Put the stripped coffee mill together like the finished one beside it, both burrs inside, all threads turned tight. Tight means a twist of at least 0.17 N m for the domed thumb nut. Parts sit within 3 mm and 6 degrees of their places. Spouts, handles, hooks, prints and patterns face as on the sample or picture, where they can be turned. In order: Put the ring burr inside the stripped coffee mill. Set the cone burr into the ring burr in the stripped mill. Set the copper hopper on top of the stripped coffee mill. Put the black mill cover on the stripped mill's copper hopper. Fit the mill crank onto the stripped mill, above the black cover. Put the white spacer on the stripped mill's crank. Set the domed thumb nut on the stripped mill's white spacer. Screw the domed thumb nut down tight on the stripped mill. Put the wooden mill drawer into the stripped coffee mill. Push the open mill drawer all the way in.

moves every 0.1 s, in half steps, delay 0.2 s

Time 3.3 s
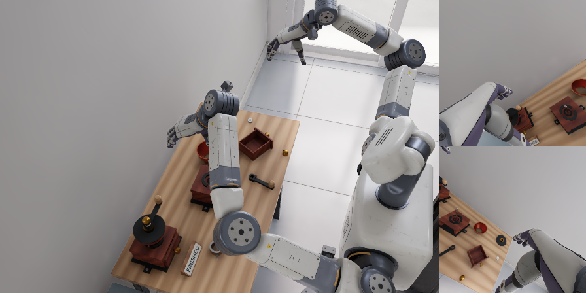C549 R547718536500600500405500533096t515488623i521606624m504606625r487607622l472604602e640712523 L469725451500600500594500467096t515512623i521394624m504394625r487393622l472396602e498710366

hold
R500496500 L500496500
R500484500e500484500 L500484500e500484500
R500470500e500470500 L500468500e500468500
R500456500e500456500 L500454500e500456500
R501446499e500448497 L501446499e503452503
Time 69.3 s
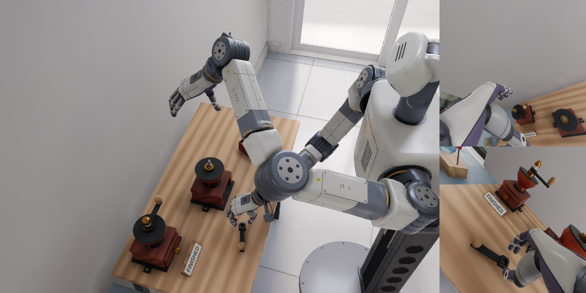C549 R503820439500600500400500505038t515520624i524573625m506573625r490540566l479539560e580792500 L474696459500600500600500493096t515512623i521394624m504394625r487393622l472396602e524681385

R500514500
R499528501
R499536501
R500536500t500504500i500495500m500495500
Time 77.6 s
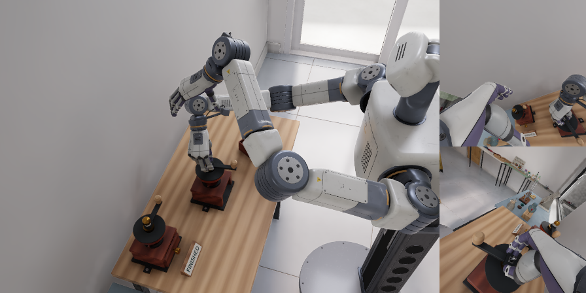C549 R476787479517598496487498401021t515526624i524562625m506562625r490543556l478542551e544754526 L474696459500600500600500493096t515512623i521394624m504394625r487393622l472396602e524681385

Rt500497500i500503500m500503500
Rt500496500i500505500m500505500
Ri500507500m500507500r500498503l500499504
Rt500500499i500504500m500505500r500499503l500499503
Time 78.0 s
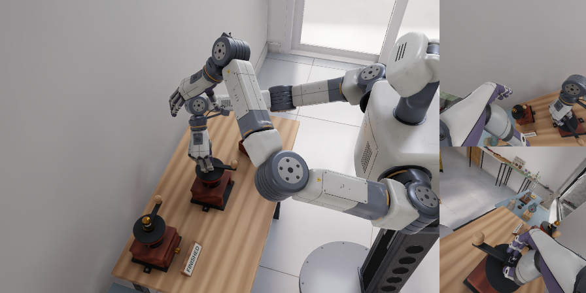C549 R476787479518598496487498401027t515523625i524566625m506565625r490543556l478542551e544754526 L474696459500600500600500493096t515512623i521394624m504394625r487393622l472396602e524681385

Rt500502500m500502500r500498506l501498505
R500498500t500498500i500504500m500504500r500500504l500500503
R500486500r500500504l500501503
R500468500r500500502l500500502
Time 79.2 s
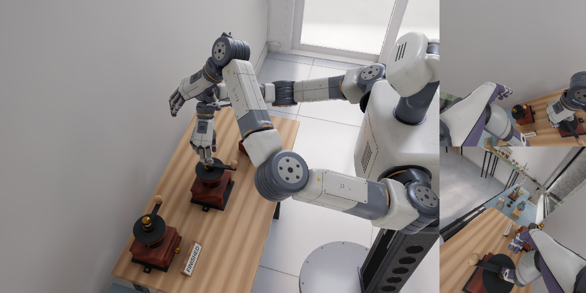C549 R481771474509600497465500406038t515520624i524574626m506573625r490540566l479540559e548756532 L474696459500600500600500493096t515512623i521394624m504394625r487393622l472396602e524681385

R549540450504528510500
R540544458503524508500
R524544476501516504500
R511536491
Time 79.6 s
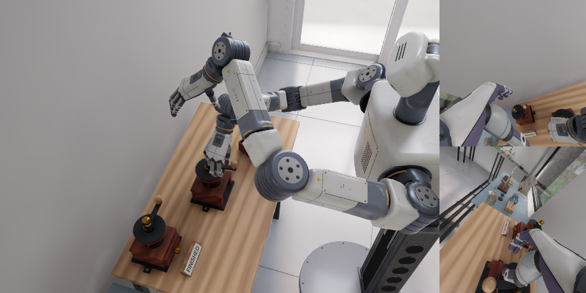C549 R489778465502600499448500414038t515520624i524574626m506573625r490540566l478539559e555763534 L474696459500600500600500493096t515512623i521394624m504394625r487393622l472396602e524681385

R507522510
R510508524501500501500
R512500534
R510500535500500500500
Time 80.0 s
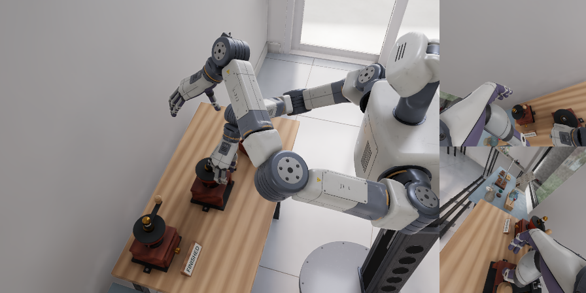C549 R492784465500600500444500417038t515520624i524574626m506573625r490540566l478539559e561767536 L474696459500600500600500493096t515512623i521394624m504394625r487393622l472396602e524681385

R508500535
R503500537
R500500540
R496500541
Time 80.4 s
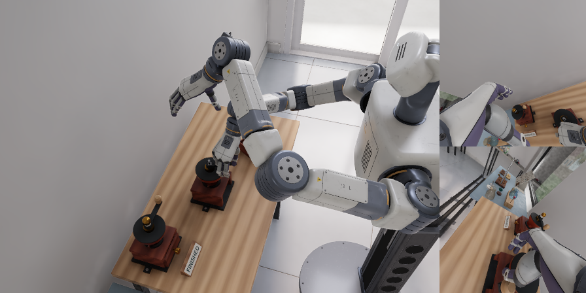C549 R494784473500600500444500417038t515520624i524574626m506573625r490540566l478539559e565766541 L474696459500600500600500493096t515512623i521394624m504394625r487393622l472396602e524681385

R493500541
R489500540
R486500537
R482500533
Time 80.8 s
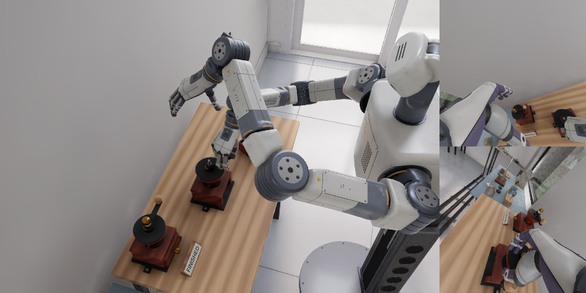C549 R493784481500600500444500417038t515520624i524574626m506573625r490540566l478539559e567765545 L474696459500600500600500493096t515512623i521394624m504394625r487393622l472396602e524681385

R482500530
R481500529
R481500526
R479500521
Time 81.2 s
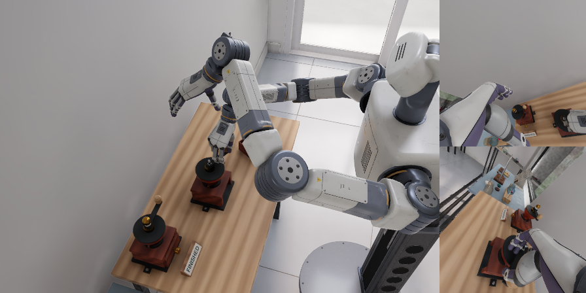C549 R489784488500600500444500417038t515520624i524574626m506573625r490540566l478539559e567763547 L474696459500600500600500493096t515512623i521394624m504394625r487393622l472396602e524681385

R480500517
R482500513
R485500510
R487500507
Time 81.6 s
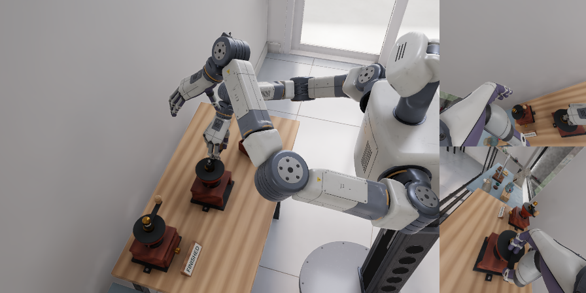C549 R485784492500600500444500417038t515520624i524574626m506573625r490540566l478539559e566762546 L474696459500600500600500493096t515512623i521394624m504394625r487393622l472396602e524681385

R490500507
hold
R497500503
hold
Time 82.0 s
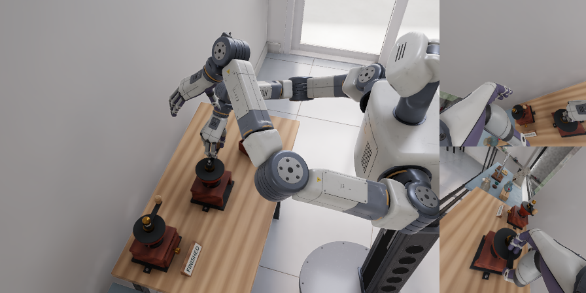C549 R483784493500600500444500417038t515520624i524574626m506573625r490540566l478539559e564761546 L474696459500600500600500493096t515512623i521394624m504394625r487393622l472396602e524681385

hold
hold
R500484500
R503464503t500501500i500499500
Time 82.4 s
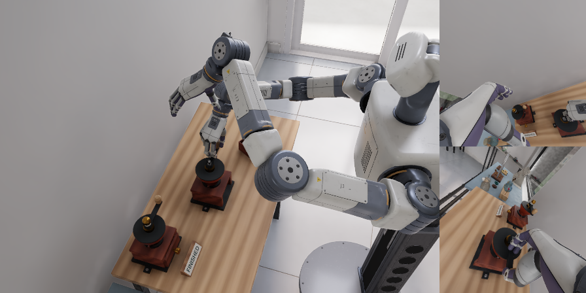C549 R483784493500600500444500417038t515520624i524574626m506573625r490540566l478539559e564761546 L474696459500600500600500493096t515512623i521394624m504394625r487393622l472396602e524681385

R506444514t500506499i499496499m500497499r500500499
R513436530500502500500t500503500i500497500m500497500r500501500
R522452552500506500500t500507499i499496499m500496499r500500499l501500499
R532482573500508500500t500499500i500501500m500501500r500500501l501500500
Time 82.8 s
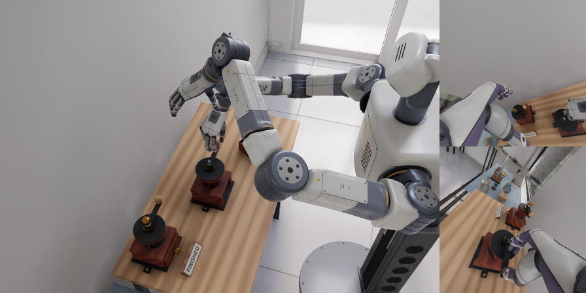C549 R484774496500600500444500417032t515524624i524571625m506571625r490540566l478539559e563757548 L474696459500600500600500493096t515512623i521394624m504394625r487393622l472396602e524681385

R538512587499508499500i500500501m500500501
R539530594500508500500i500501501m500500501
R541540598500508500500
R542542597500508500500
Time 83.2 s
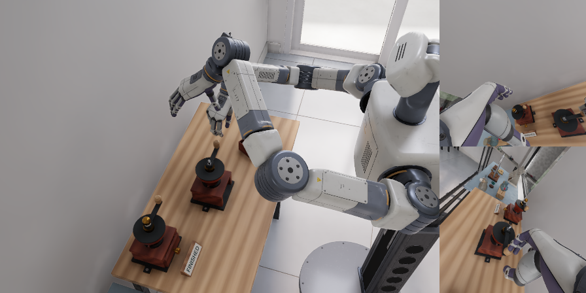C549 R491774513500600500439500421032t515523624i524571626m506571626r490540566l479539559e576755558 L474696459500600500600500493096t515512623i521394624m504394625r487393622l472396602e524681385

R542542597500510500500
R541540596501510499500
R541542598501510499500
R541542598500508500500
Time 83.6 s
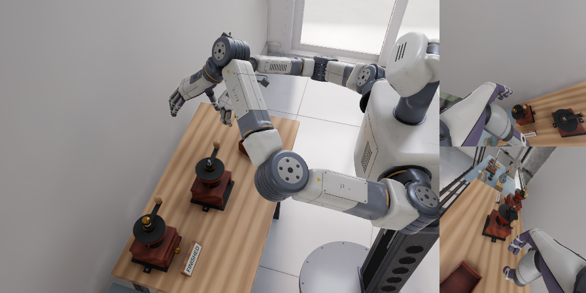C549 R500783534500600500434500425032t515523624i523571626m506570626r490540567l479539559e592753566 L474696459500600500600500493096t515512623i521394624m504394625r487393622l472396602e524681385

R542542597500508500500
R541542596500508500500
R541548593500510500500
R538556590501508499500
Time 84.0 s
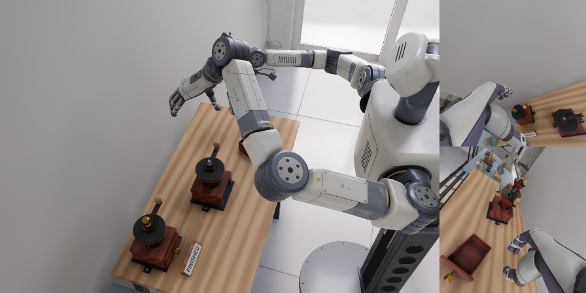C549 R509791554500600500429500429032t515523624i523571626m506570626r490540567l479539559e605748571 L474696459500600500600500493096t515512623i521394624m504394625r487393622l472396602e524681385

R534570577501508499500
R526582565500506500500
R520594545500504500500
R512594528
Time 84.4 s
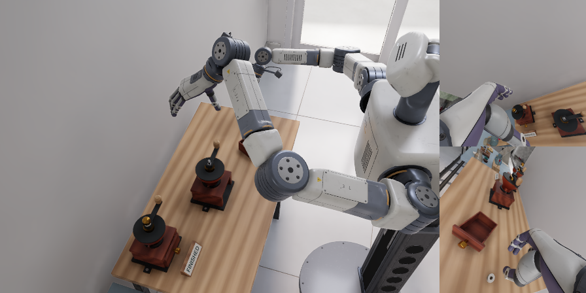C549 R516806571500600500425500434032t515523624i523571626m506570626r490540567l479539559e610750570 L474696459500600500600500493096t515512623i521394624m504394625r487393622l472396602e524681385

R504576513
R501552504
R500524500
hold
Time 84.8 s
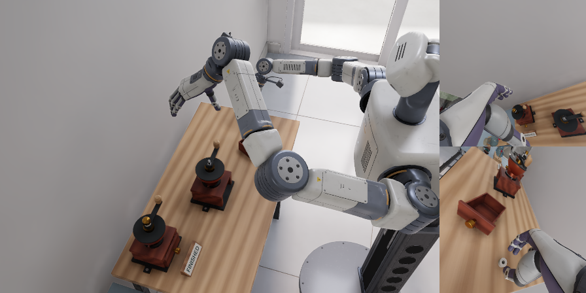C549 R518822575500600500425500434032t515523624i523571626m506570626r490540567l479539559e608758566 L474696459500600500600500493096t515512623i521394624m504394625r487393622l472396602e524681385

hold
R500506500
R500514500
R500522500e494504497
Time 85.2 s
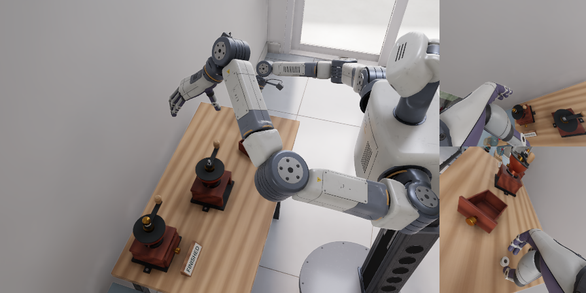C549 R518823575500600500425500434032t515523624i523571626m506570626r490540567l479539559e608758566 L474696459500600500600500493096t515512623i521394624m504394625r487393622l472396602e524681385

R500526500t500504501i500494500m500494500
R500522500
R500518500t500505500i500493499m500494499
R500510500t500506500i500493500m500494500
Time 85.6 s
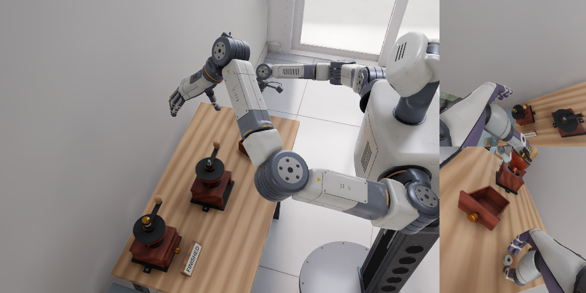C549 R518827575500600500425500434028t515525625i523568626m506567626r490540567l479539559e607759565 L474696459500600500600500493096t515512623i521394624m504394625r487393622l472396602e524681385

Rt500506500m500495500
R500500500t500505500i500495500m500495500
Rt500503499i500498499m500498499
Rt500507498i500497499m500497498r500500499
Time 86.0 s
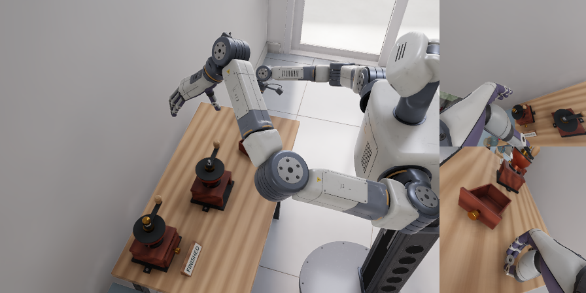C549 R518829575500600500425500434017t515529625i524561626m507561626r490540567l479539559e606760564 L474696459500600500600500493096t515512623i521394624m504394625r487393622l472396602e524681385

Rt501512496i499495498m499495497r500500497l500500498
Rt501510497i499496499m499495498
Rr500500497l501500497
Rr500500497
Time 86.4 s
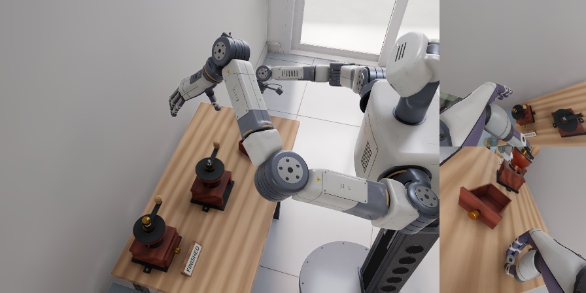C549 R518829575500600500425500434015t515531624i524559625m506561625r490540565l479539558e606760564 L474696459500600500600500493096t515512623i521394624m504394625r487393622l472396602e524681385

Ri499495498r500500497l501501497
R500498500
R500484500r500500497l500500498
R500464500t500509498i500496499l500500498
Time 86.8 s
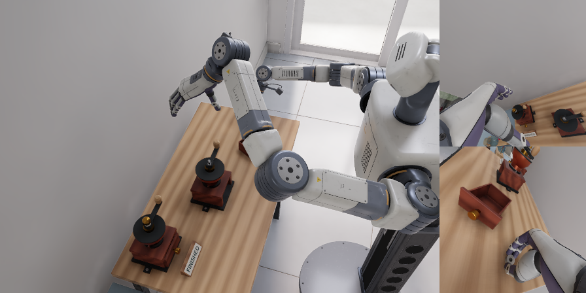C549 R518829575500600500425500434015t515530624i523559625m506561625r490540561l479540555e606760564 L474696459500600500600500493096t515512623i521394624m504394625r487393622l472396602e524681385

R500434500
R499412499r500501498
R496396490l500501499
R491396477
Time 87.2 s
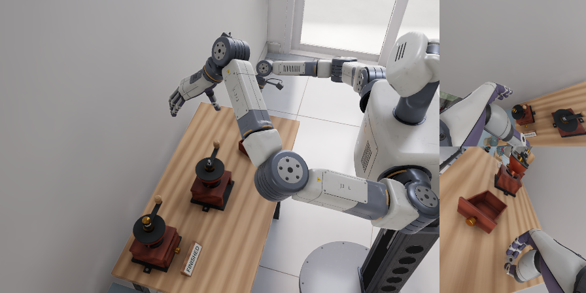C549 R518816575500600500425500434015t515530624i524559625m506561625r490540559l479540553e609755568 L474696459500600500600500493096t515512623i521394624m504394625r487393622l472396602e524681385

R483400461
R475412445r499501499l500501499
R468430427e482476510
R462444413
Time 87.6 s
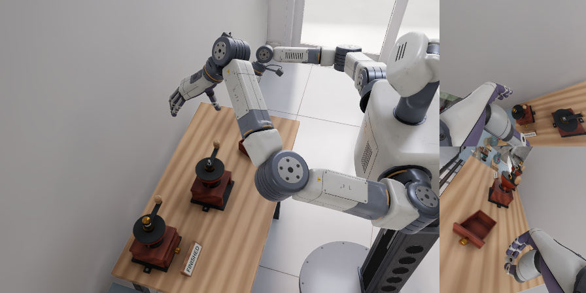C549 R514796567500600500425500434014t515530624i524559625m506561625r490541557l478541552e610746572 L474696459500600500600500493096t515512623i521394624m504394625r487393622l472396602e524681385

R458458406r500501499
R456466404
R456470402
R458472400
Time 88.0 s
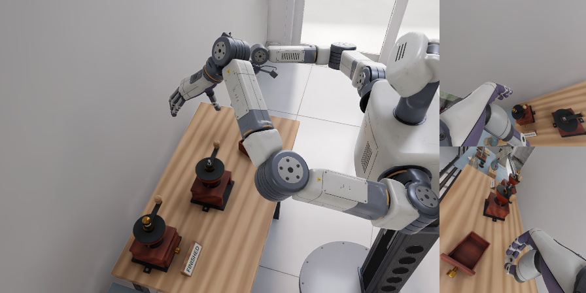C549 R506786548500600500425500434014t515530624i524559625m506561625r490542556l478542551e603747571 L474696459500600500600500493096t515512623i521394624m504394625r487393622l472396602e524681385

R456472402
R456470402
R456470402
R458470403
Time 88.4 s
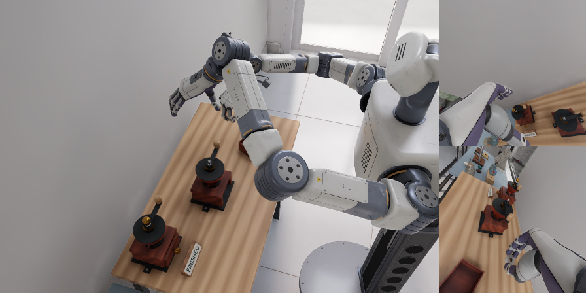C549 R497780527500600500425500434014t515530624i524559625m506561625r490542556l478542551e589753566 L474696459500600500600500493096t515512623i521394624m504394625r487393622l472396602e524681385

R456470402
R458470400
R458472400
R458472403
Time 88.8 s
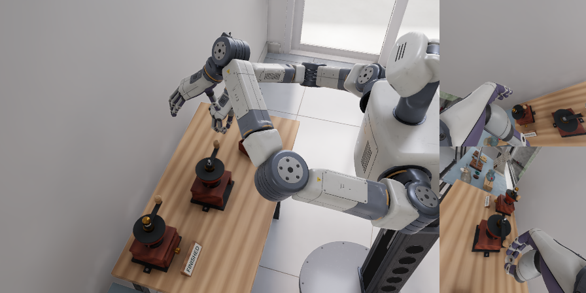C549 R488774507500600500425500434014t515530624i524559625m506561625r490542556l478542551e573756556 L474696459500600500600500493096t515512623i521394624m504394625r487393622l472396602e524681385

R458474406
R461480411
R469504428
R480526449
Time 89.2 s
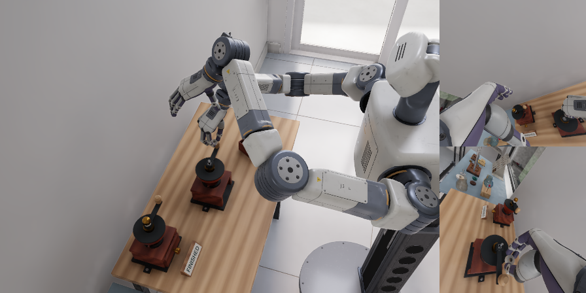C549 R480769489500600500425500434014t515530624i524559625m506561625r490542556l478542551e561756547 L474696459500600500600500493096t515512623i521394624m504394625r487393622l472396602e524681385

R488540472
R494538489
R499524499
hold
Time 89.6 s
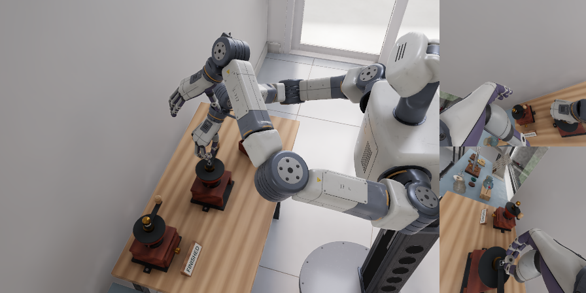C549 R476774479500600500425500434014t515530624i524559625m506561625r490542556l478542551e555758539 L474696459500600500600500493096t515512623i521394624m504394625r487393622l472396602e524681385

hold
hold
R500504500
R500508500500500503500
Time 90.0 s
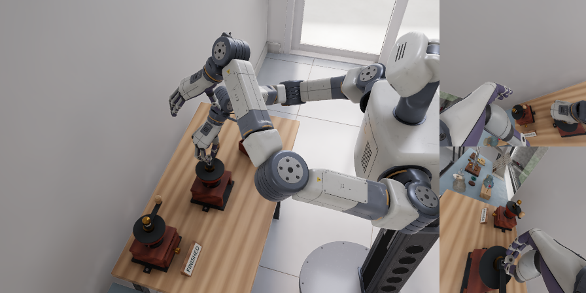C549 R476776479500600500425500434014t515530624i524559625m506561625r490542556l478542551e555759538 L474696459500600500600500493096t515512623i521394624m504394625r487393622l472396602e524681385

R500510500
R500510500
R500512500
R500512500
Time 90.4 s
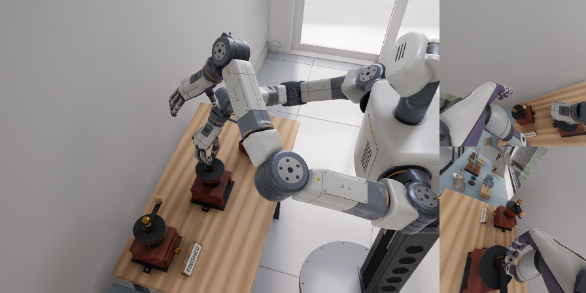C549 R476777479499600500425499434014t515530624i524559625m506561625r490542556l478542551e556760539 L474696459500600500600500493096t515512623i521394624m504394625r487393622l472396602e524681385

R500512500
R500512500
R500512500
R500512500
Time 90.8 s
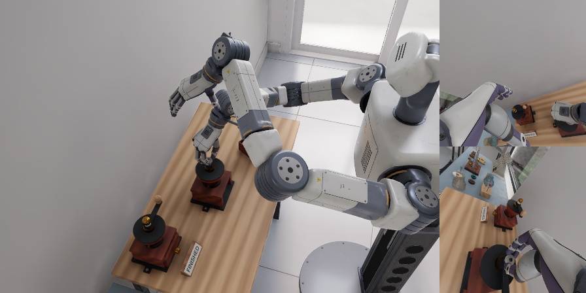C549 R476780479499600500425499434014t515530624i524559625m506561625r490542556l478542551e557761538 L474696459500600500600500493096t515512623i521394624m504394625r487393622l472396602e524681385

R500512500
R500510500
R500508500
hold
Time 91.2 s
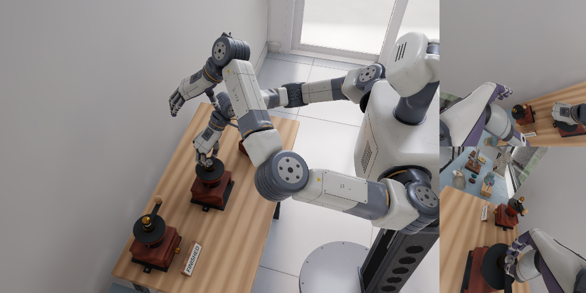C549 R476783479499600500425499434014t515530624i524559625m506561625r490542556l478542551e558762538 L474696459500600500600500493096t515512623i521394624m504394625r487393622l472396602e524681385

hold
hold
R500502500t501507498i499497499m500496498
Rt500502500i500499500m500499500
Rt500499500i500501500m500501500
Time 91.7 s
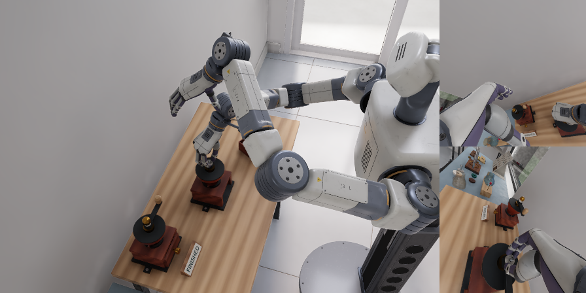C549 R476783479498600500425499434014t515530624i524559625m506561625r490542556l478542551e558762538 L474696459500600500600500493096t515512623i521394624m504394625r487393622l472396602e524681385

Rt500497500i500503500m500503500
Rt500495500i500506500m500506500
Rm500505500
Rt500499500i500503500
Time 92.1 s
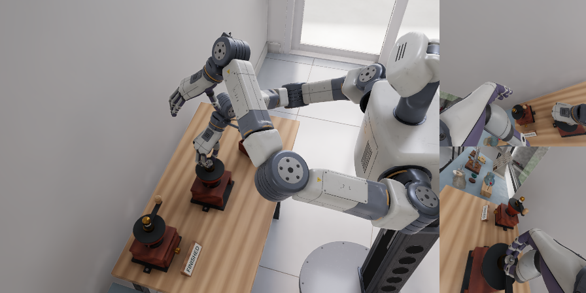C549 R476783479499600500425499434018t515528625i524560625m506562625r490542556l478542551e558762538 L474696459500600500600500493096t515512623i521394624m504394625r487393622l472396602e524681385

Ri500503500r500499502l500499502
R500496500t500497500i500507500m500505500r500498506l500499503
R500484500t500496500i500507500l501497504
R500466500l501499505
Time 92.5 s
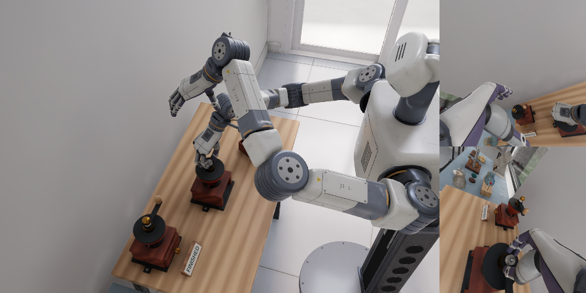C549 R476783479499600500425499434026t515525625i524566625m506567625r490541558l478541552e558762538 L474696459500600500600500493096t515512623i521394624m504394625r487393622l472396602e524681385

R500442500500498500500r500500502
R501426501500494500500r500500502l500500503
R509434506500490500500r500500502
R520456511500488500500r500500502l500500502
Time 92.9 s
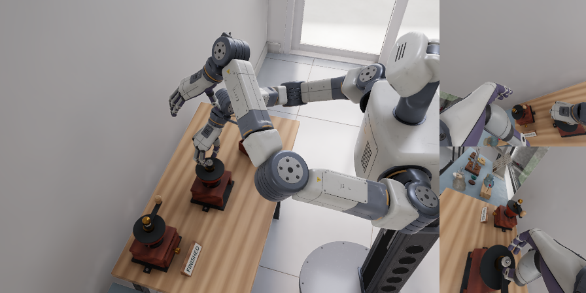C549 R476777479499600500425499434035t515522625i524572625m506572625r490540562l479539557e556760539 L474696459500600500600500493096t515512623i521394624m504394625r487393622l472396602e524681385

R538488524500486500500r500500502
R556514535500484500500
R573530546501482499500
R584536551500480497500
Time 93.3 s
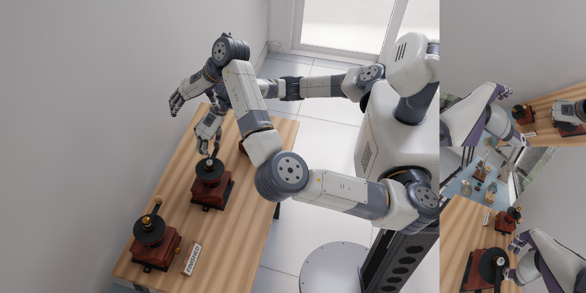C549 R482768483498600500432499427035t515522625i524572625m506572625r490540565l478539560e559757544 L474696459500600500600500493096t515512623i521394624m504394625r487393622l472396602e524681385

R587538551499478499500
R587540551499478499500
R586540553501480499500
R587540554501480499500
